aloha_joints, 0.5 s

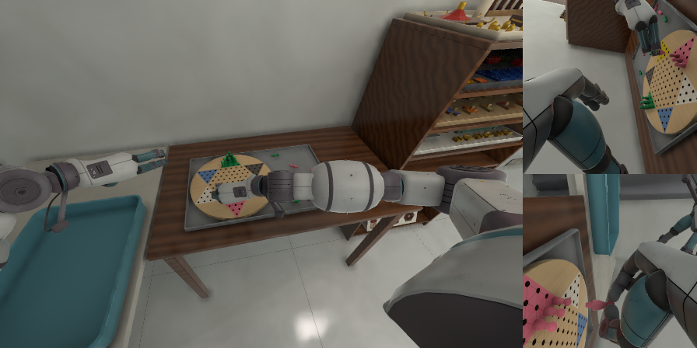R joints 59 59 -65 124 15 -25 -16, 654 -120 132, 82 2 -57, 5 99 11, 0, tips 25 44 133, 27 70 136, 9 56 78. L joints 63 52 -42 115 80 -40 -67, 730 113 266, 72 -24 -66, 12 97 -22, 119, tips 21 14 152, 30 -130 154, 6 -130 154. Torso joints 480. Base. Camera 187 -35 684, 62 -30 -72, -44 -90 0
[1.099, 0.899, -0.739, 2.000, 1.391, -0.694, -1.169, 1.00, 0.021, 0.014, 0.152, 0.030, -0.130, 0.154, 0.006, -0.130, 0.154, 1.035, 1.038, -1.126, 2.166, 0.262, -0.441, -0.281, 0.00, 0.025, 0.044, 0.133, 0.027, 0.070, 0.136, 0.009, 0.056, 0.078, 0.480, 0.000, 0.000, 0.000]

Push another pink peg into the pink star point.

[1.098, 0.899, -0.739, 1.999, 1.392, -0.693, -1.170, 1.00, 0.021, 0.013, 0.152, 0.030, -0.130, 0.154, 0.006, -0.130, 0.154, 1.032, 1.032, -1.150, 2.154, 0.215, -0.410, -0.306, 0.00, 0.026, 0.048, 0.131, 0.028, 0.064, 0.133, 0.009, 0.056, 0.078, 0.481, 0.000, 0.000, 0.000]
